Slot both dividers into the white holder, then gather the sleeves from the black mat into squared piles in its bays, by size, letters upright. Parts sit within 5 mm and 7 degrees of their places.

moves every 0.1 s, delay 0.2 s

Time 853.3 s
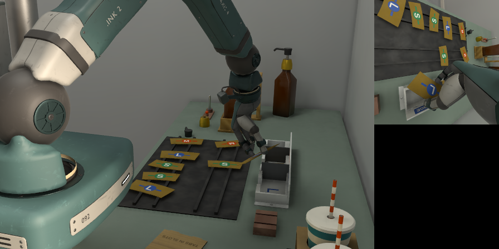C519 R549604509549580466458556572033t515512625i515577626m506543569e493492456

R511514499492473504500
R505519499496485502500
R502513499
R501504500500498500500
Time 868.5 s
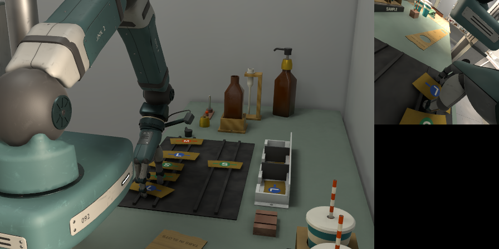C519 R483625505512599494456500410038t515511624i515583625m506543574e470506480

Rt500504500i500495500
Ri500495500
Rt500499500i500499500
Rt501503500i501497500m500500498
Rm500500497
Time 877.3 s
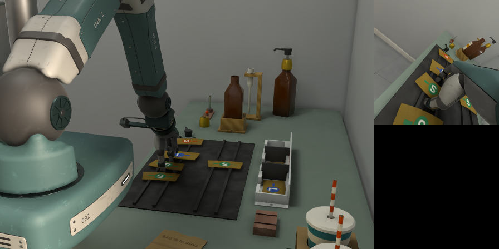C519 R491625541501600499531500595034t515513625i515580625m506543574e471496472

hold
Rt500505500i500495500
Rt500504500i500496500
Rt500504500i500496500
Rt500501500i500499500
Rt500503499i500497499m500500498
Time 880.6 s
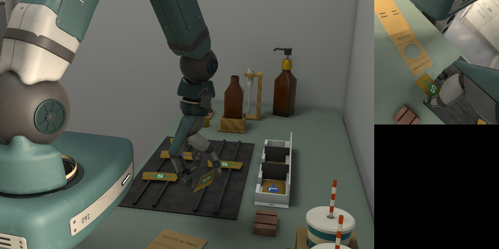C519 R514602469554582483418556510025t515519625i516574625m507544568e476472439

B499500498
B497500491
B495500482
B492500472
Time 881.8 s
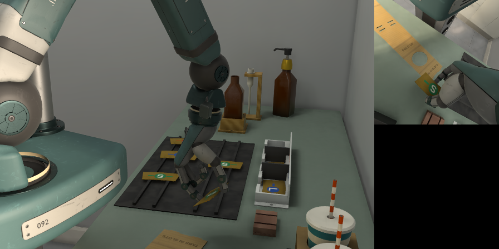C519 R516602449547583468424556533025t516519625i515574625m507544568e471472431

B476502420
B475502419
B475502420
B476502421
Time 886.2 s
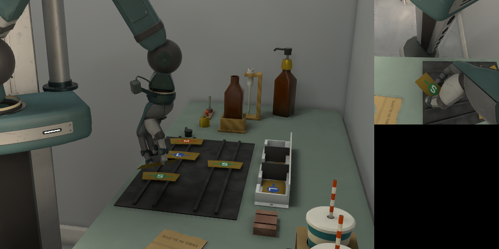C519 R491602491528583451446556563025t515519624i515574625m507544568e445472494

B548503580
B549503581
R500500500 B549504581
B549504580
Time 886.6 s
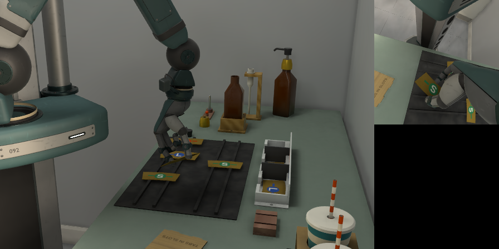C519 R505602499540583460431556546025t515519624i515574625m507544568e458472490

B547503577
B544503572
B542503570
B539503564
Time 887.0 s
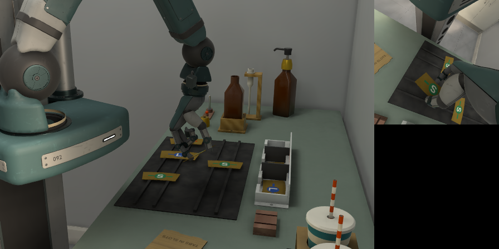C519 R514602507547583469423556531025t515519624i515574625m507544568e471472489

B535502556
B530502548
B525502541
R500500499 B520501532
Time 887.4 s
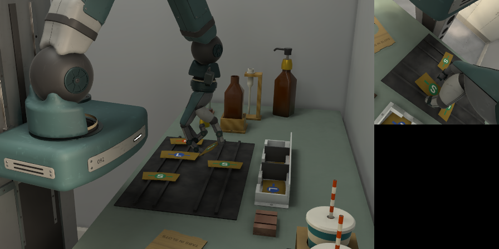C519 R521602517553583480418556515025t515519624i515574625m507544568e481472490

B515501522
B509501514
hold
hold
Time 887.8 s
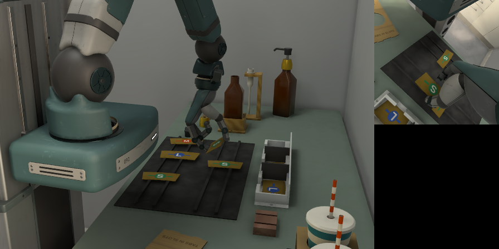C519 R523602521554583484417556509025t515519624i515574625m507544568e486472491

hold
hold
R501500501 B500500500
R507500507
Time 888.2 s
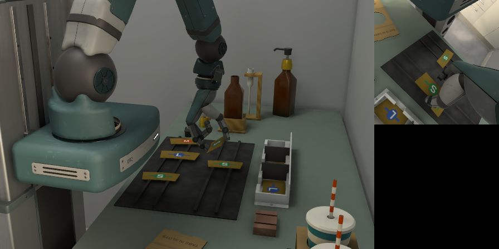C519 R523602521554583484417556508025t515519624i515574625m507544568e486472491

R516501515
R528501527500501500500
R537501536
R544501543501501499500
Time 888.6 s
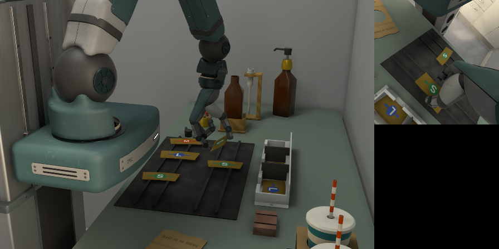C519 R528602526554583484417555508025t515519624i515574625m507544568e489475495

R547502546
R549502548
R549503548
R546506545501500499500
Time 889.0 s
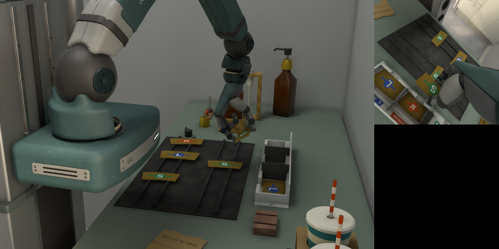C519 R547603544554583483418556510025t515519624i515574625m507544568e500488505

R541510540
R529516528501500499500
R516519517
R506513507
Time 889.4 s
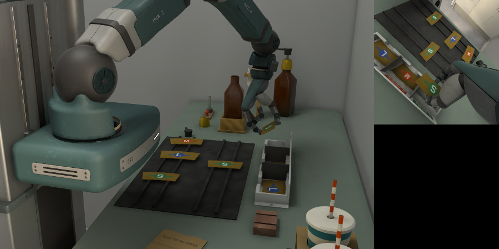C519 R566606563554583483418556510025t515519624i515574625m507544568e510508515

hold
R500500500
hold
R500501500
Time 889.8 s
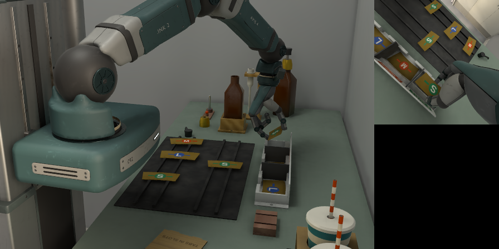C519 R569611565554582484418556511025t515519624i515574625m507544568e511512516

R500507499500501500500
R501515499501502499500
R501519500
R500520500
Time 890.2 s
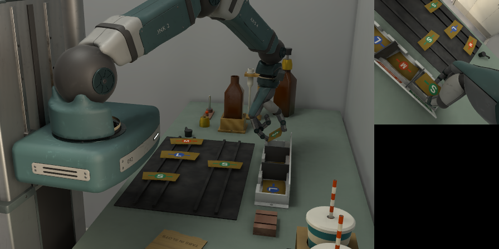C519 R569615565555582483419557512025t515519624i515574625m507544568e512514516

R499516500
R499511500t501503500i501497500
R499506499t500501500i500499500
Rt500499500i500501500
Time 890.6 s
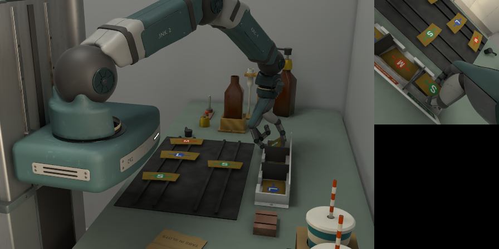C519 R569621565555582483419557513025t515519624i515574625m507544568e512518518

R500500500t500497500i500503500
Rt500495500i500505500
hold
Rm500500502
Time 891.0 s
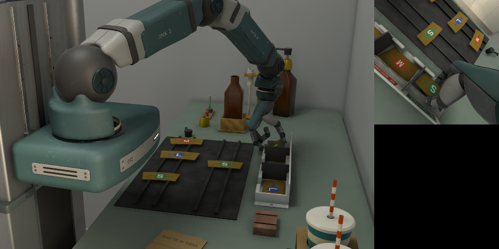C519 R569622565555582483419557513030t515516625i515577625m507544568e513518518

hold
Ri500502500m500500502
hold
R499499500
R498499500i500502500
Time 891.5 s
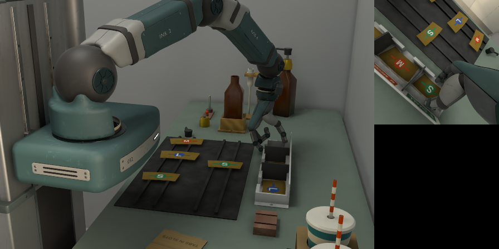C519 R569621565555582483419557513033t515513625i515579625m506543571e513518518

R498499500500499500500
R499499500
Ri500499500m500500501
Ri500499500m500500502
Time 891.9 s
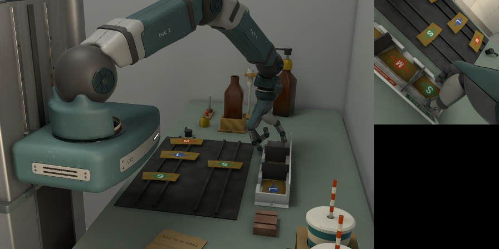C519 R568621566555582484419557512034t515513625i515580625m506543571e512517518

Rm500500503
R499499500
R497496500
R495492501
R497483501
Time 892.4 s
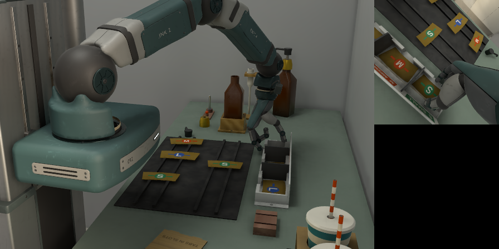C519 R568620566555582484419557512034t515513625i515580625m506543574e512516518

R498473499499502500500t500497500i500504500
R495466494498512500500
R489467490496524500500
R483479486493537500500
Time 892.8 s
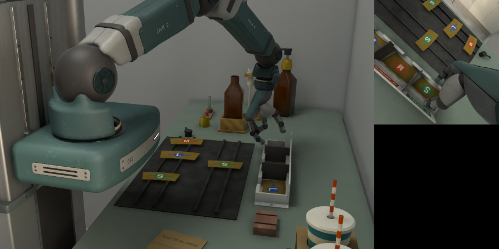C519 R566610565553582479420557517037t515512625i515582625m506543574e510510516

R479493484491545500500
R477501485490549499500
R476504486489550498500
R476505488489549497500
